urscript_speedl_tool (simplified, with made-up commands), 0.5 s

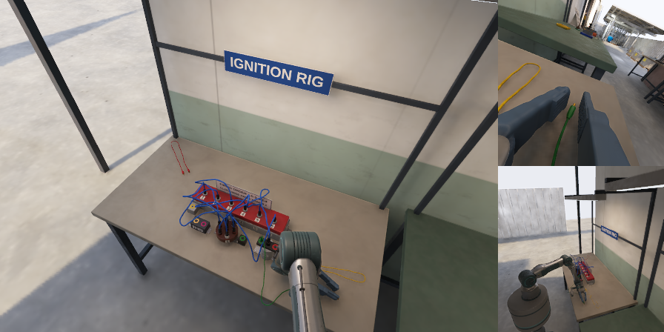R 364 1142 393, 86 34 -38, -38 -8 -92, 20. Base. Camera 1179, 1 71 70, 100 -2 0

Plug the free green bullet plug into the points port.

speedl(in_tool([-0.031, -0.001, 0.013, -0.01, 0.00, 0.00]), a=5)
rq_move(198)
set_base([0.000, 0.000, 0.000])
